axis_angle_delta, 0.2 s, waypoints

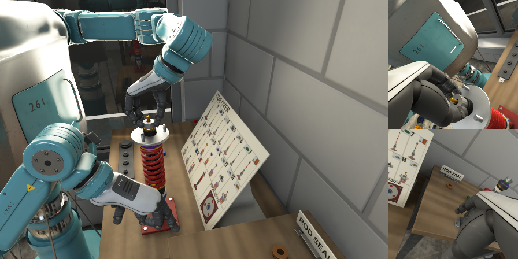R 439 -221 920, 0 14 -99, 100 -4 0, 72, tips 15 -12 123, 16 105 124, 6 44 74. L 399 -19 1034, -1 0 -100, 100 -5 -1, 19, tips 17 -29 124, 23 -63 125, 5 -62 125. Base. Camera 573 -535 1329, -10 85 -51, 99 12 0

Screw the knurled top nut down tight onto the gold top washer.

right position: 0.0 0.0 0.0; gripper: 7.2; thumb: 0.0 0.0 0.0; index: 0.0 0.0 0.0; middle: 0.0 0.0 0.0
left position: 0.0 0.0 0.0; rotation: 0.00 -0.07 -1.00 7.5; gripper: 0.4; thumb: -0.1 -2.2 -0.7; index: -0.2 1.2 -0.4; middle: 0.0 1.0 -0.4
base: 0.0 0.0 0.0
